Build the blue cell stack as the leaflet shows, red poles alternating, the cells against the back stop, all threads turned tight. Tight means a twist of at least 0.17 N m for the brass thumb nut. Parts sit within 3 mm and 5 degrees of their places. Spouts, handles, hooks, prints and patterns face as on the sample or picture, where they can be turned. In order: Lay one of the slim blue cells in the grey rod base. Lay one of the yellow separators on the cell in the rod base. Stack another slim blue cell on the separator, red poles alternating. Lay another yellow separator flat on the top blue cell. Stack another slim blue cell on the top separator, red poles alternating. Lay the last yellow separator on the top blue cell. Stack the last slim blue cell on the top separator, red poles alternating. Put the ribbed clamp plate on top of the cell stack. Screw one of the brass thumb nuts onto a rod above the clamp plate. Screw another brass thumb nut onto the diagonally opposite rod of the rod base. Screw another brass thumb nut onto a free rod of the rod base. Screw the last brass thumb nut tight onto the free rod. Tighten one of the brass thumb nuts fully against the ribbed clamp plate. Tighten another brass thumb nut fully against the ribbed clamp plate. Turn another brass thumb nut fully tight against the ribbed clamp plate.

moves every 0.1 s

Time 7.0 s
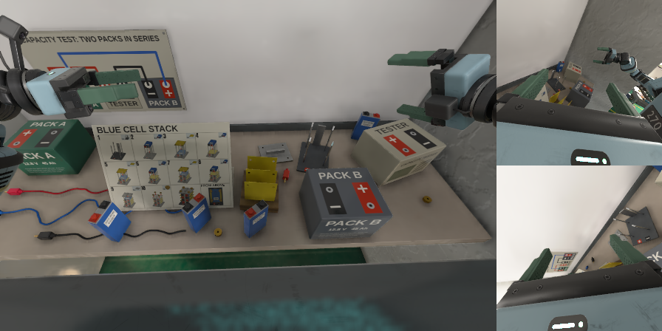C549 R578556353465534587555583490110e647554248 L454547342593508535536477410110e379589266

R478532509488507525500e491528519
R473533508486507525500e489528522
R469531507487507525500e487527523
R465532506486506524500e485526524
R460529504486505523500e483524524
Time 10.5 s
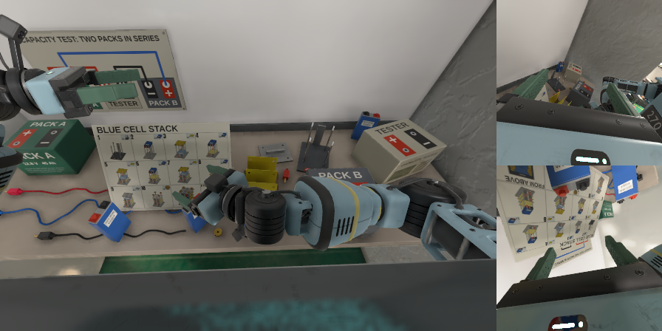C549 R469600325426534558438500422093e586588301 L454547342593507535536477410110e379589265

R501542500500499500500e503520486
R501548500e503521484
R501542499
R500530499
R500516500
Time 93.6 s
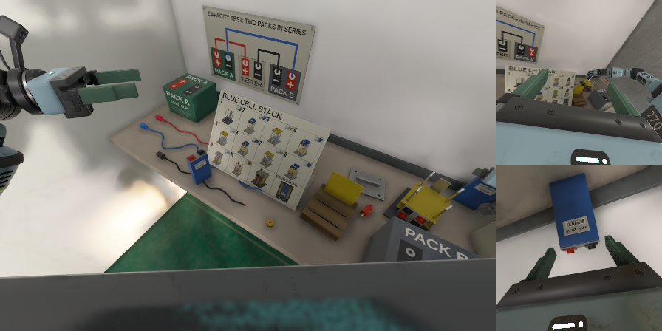C549 R690628347555558560426500567093e647552252 L454547342593507535536477410110e379589266

R500499500502500499500
hold
hold
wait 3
R501503503499500499500
R501505505499499499467
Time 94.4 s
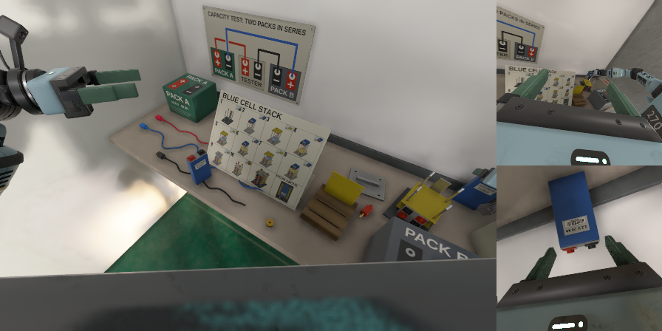C549 R691628348555557561426500567093e646552252 L454547342593507535536477410110e379589266

R500504504
hold
hold
hold
hold
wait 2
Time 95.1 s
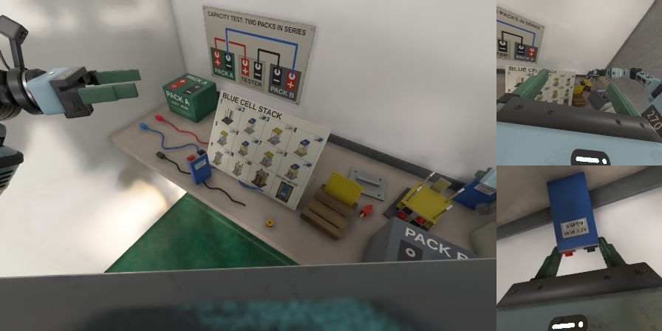C549 R691630349555557561425501566069e646553253 L454547342593508535536477410110e379589266

R500489500
R500479500499500499500
R500474500497497496500
R497476499493493494500
R496479499491491492500
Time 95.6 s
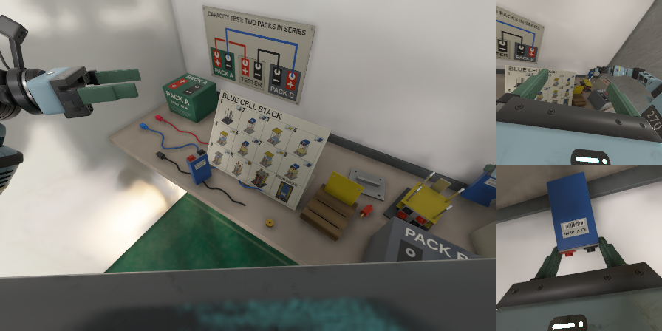C549 R690620348554559560421511561069e647550249 L454547342593507535536477410110e379589266

R495483500490490490500
R494486499489490490500
R492487498488489490500
R491487498488489490500
R491488498489489490500
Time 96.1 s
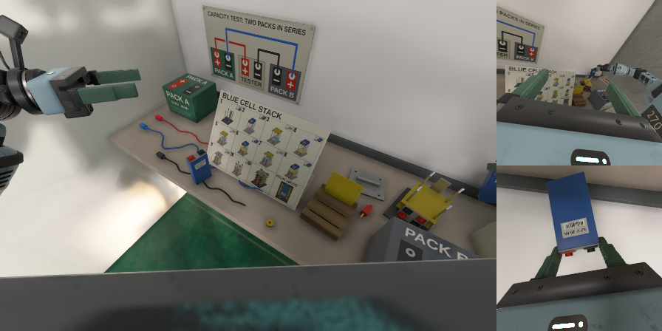C549 R687614347554562557416535541069e648549245 L454547342593508535536477410110e379589265

R489489498489488490500
R488490498488488490500
R488491497488489490500
R488492497489489490500
R487493497489488491500
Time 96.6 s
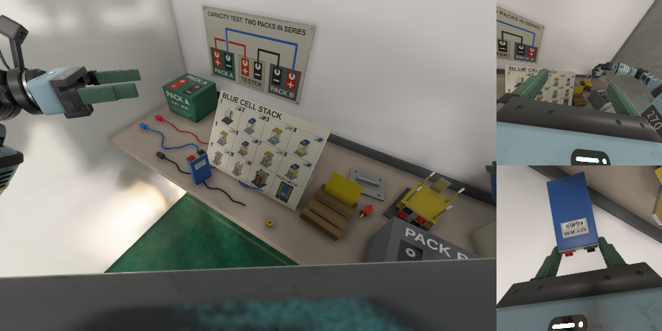C549 R680609346553565555419558510069e648548242 L454547342593508535536477410110e379589265

R486493498488488491500
R486494497488488491500
R485496497489488491500
R486497497489488491500
R486497497488488490500
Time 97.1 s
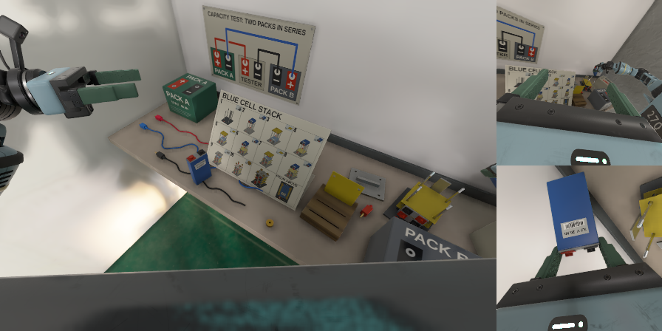C549 R673607344551568552429568482069e648548241 L454547342593508535536477410110e379589266

R485497497488487491500
R485498497489487491500
R486499496489488491500
R485500496489488491500
R485499497489487491500
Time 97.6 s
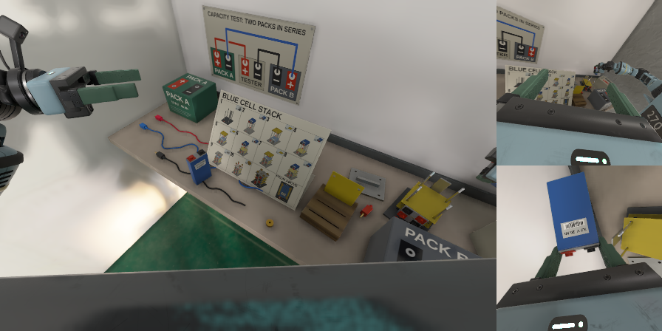C549 R664607342550571549450570449069e648548241 L454547342593508535536477410110e379589266

R485500497489487491500
R485500497488487491500
R485501497489487491500
R485501497489487492500
R486502496489487492500
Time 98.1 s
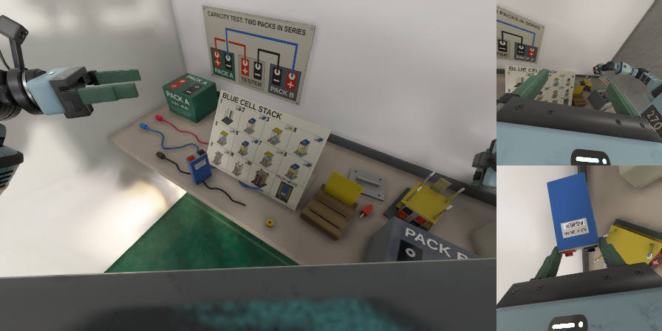C549 R656608341548574546476562425069e648548242 L454547342593508535536477410110e379589265

R486502497489487491500
R486502497489487491500
R485502497489486492500
R485502496490486492500
R486502497490487492500
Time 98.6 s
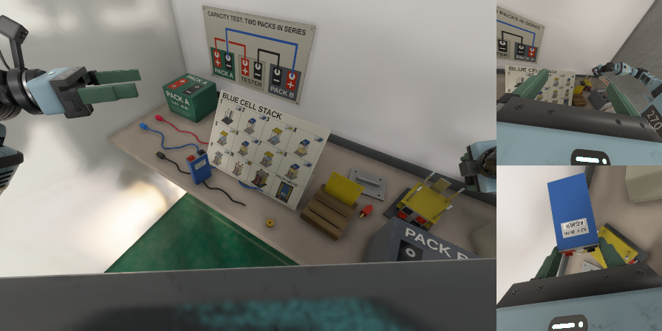C549 R648610339547577543506547412069e648548244 L454547342593508535536477410110e379589265

R486503497489487492500
R486503497490486492500
R486503497490486492500
R486503496490486493500
R486504497490486493500
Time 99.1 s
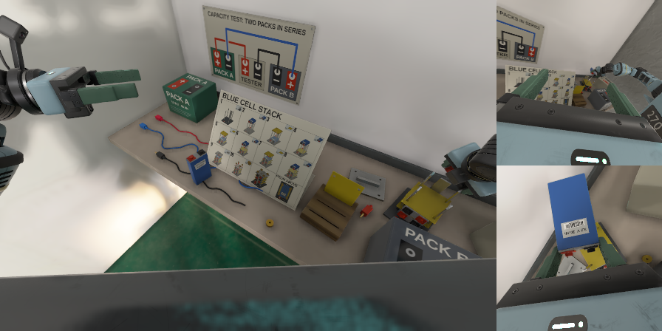C549 R641613337546580540534526410069e648548247 L454547342593508535536477410110e379589265

R487504497490486492500
R486504497490486493500
R487505497491486493500
R489506497491487493500e499497507
R491505498493489495500
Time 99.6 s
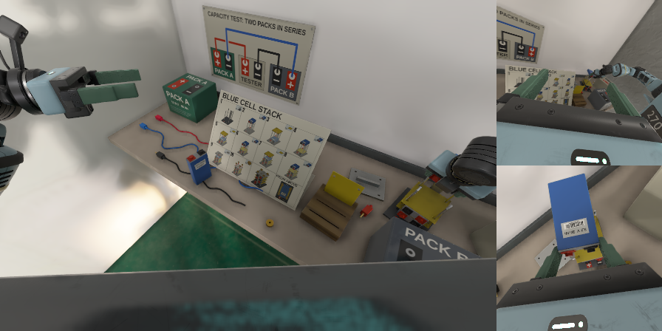C549 R634616336545582536559504419069e647548251 L454547342593508535536477410110e379589266

R494502500496492496500
R497502498498496497500
hold
hold
hold
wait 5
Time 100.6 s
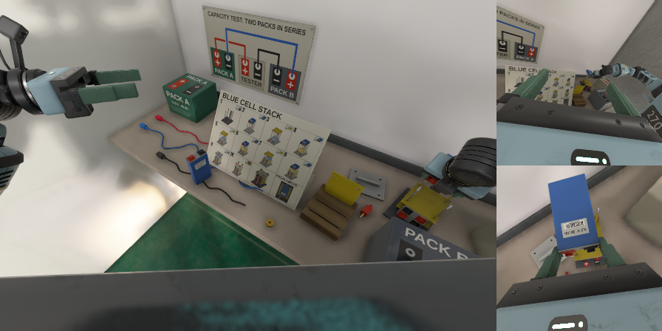C549 R633617335544582536563500423069e647548252 L454547342593508535536477410110e379589266

R495500491502500498500
R491503482502500497500
R492507482502500496500
R494509488
R496511494
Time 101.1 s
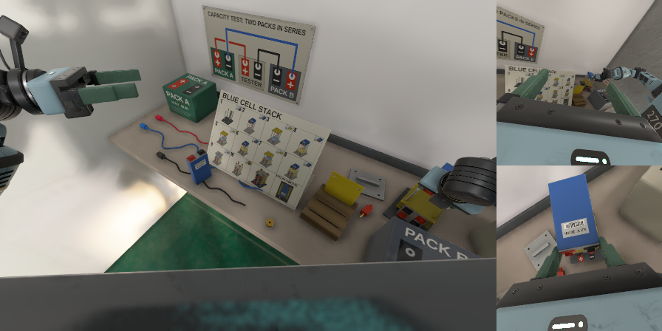C549 R630621328547580538563500422069e647549249 L454547342593508535536477410110e379589266

R499513498
R500520500
R500526500
R499529500
R499528500
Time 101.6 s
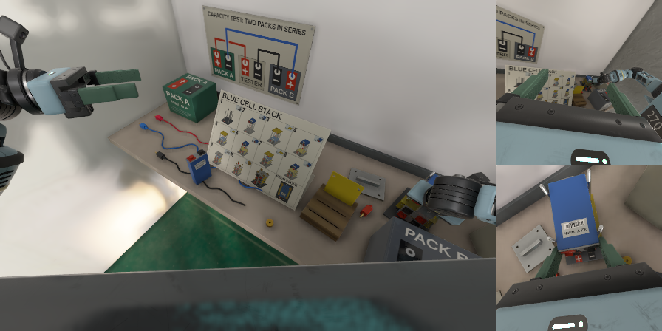C549 R630635328547580538563500423069e646551254 L454547342593508535536477410110e379589266

R500521499501500498500
R501512500
R501504501
R503500502
hold
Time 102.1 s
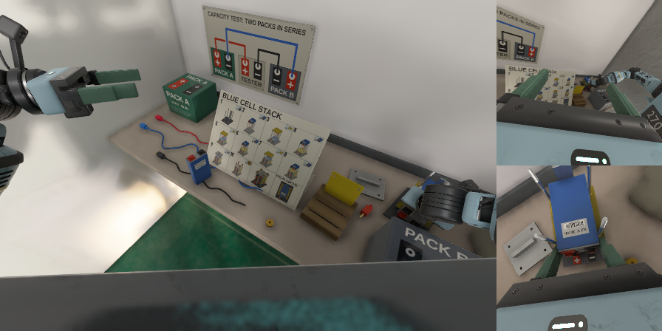C549 R630641329547580538563499423069e645553258 L454547342593508535536477410110e379589266

R501500501500500500516
hold
hold
R501501499
hold
hold
